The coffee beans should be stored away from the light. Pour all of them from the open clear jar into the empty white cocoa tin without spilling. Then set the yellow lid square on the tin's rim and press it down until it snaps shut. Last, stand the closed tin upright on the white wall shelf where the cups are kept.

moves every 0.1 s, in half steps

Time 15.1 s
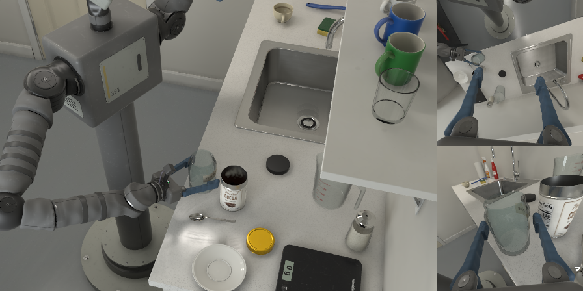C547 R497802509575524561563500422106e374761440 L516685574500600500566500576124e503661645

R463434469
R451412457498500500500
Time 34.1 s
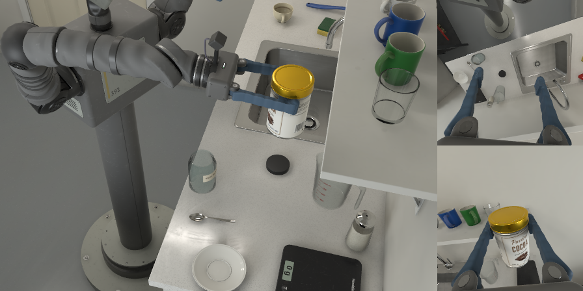C547 R546660439597509478478500402075e404664480 L516684574500600500566500576124e503661645

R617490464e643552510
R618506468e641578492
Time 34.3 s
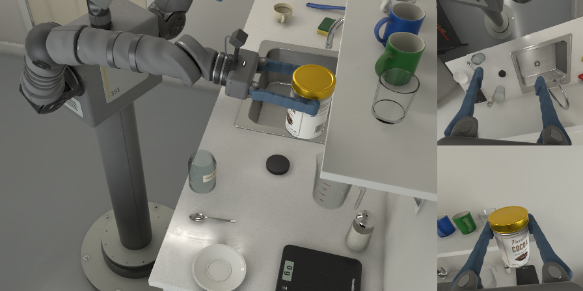C547 R555658436596509475475500403075e416668482 L516685574500600500565500576124e503661645

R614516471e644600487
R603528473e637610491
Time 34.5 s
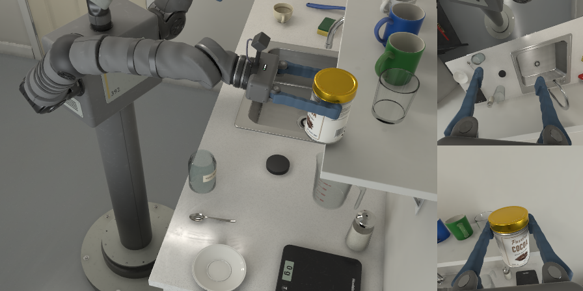C547 R565658434596509475475500403075e428675481 L516684574500600500566500576124e503661645

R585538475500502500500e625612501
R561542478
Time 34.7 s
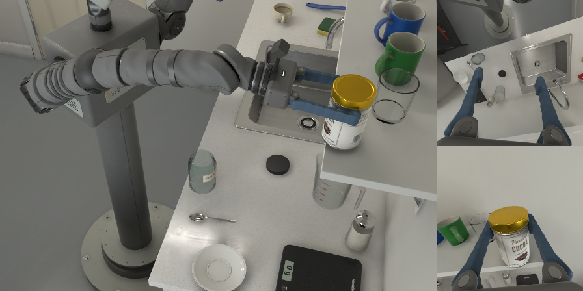C547 R573661432596509475475500403075e439685481 L516685574500600500565500576124e503661645

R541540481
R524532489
